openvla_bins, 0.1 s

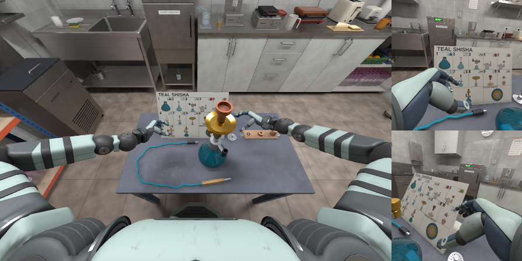R 226 -42 685, -73 38 57, -17 -91 38, 74, tips 13 -4 104, 18 82 105, 3 83 105, -11 83 102. L -137 -7 639, 77 19 61, 25 79 -56, 28, tips 12 -11 104, 12 -67 106, 5 -37 62, -8 -34 55. Base. Head 0 55. Camera 1459, 0 -57 -82

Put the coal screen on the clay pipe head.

133 135 141 123 131 141 234 128 128 128 128 128 128 128 128 128 128 128 128 128 128 128 128 128 128 89 128 128 128 128 128 128 128 128 128 128 128 128 128 128 128 128 128
